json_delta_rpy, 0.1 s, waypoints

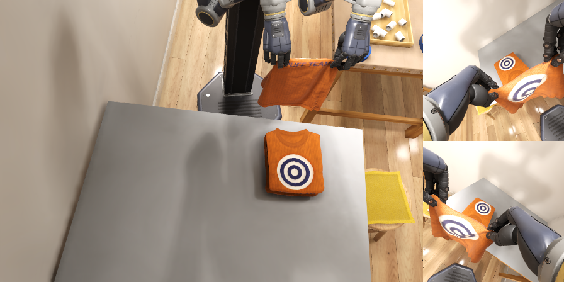R 328 42 1095, 4 20 -98, 100 -6 3, 0, tips 19 40 125, 22 55 127, 4 54 124, -12 46 122, -28 49 109. L 348 201 1094, -2 -13 -99, -99 13 0, 0, tips 12 -40 123, 22 -55 127, 1 -56 126, -12 -47 122, -28 -49 109. Base. Camera 912 -214 1890, -39 2 -92, 8 100 -1

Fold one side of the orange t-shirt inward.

{"right": {"position": {"x": -0.1, "y": 0.0, "z": 0.0}, "rotation": {"roll": 0.0, "pitch": 0.0, "yaw": -0.3}, "thumb": {"thumb_x": 2.3, "thumb_y": 44.2, "thumb_z": -28.2}, "index": {"index_x": -4.8, "index_y": -31.5, "index_z": -16.2}, "middle": {"middle_x": 0.8, "middle_y": -8.6, "middle_z": -4.3}, "ring": {"ring_x": 0.0, "ring_y": 0.2, "ring_z": 0.1}, "little": {"little_x": 0.1, "little_y": 0.0, "little_z": 0.0}}, "left": {"position": {"x": 0.0, "y": 0.2, "z": 0.0}, "rotation": {"roll": 0.1, "pitch": 0.0, "yaw": -0.6}, "thumb": {"thumb_x": 9.7, "thumb_y": -41.1, "thumb_z": -25.5}, "index": {"index_x": -3.4, "index_y": 28.9, "index_z": -14.7}, "middle": {"middle_x": 3.4, "middle_y": 12.8, "middle_z": -7.0}, "ring": {"ring_x": 0.0, "ring_y": -0.8, "ring_z": 0.0}, "little": {"little_x": 0.1, "little_y": -0.8, "little_z": 0.0}}, "base": {"forward": 0.1, "left": -0.1, "turn_left": 0.0}}
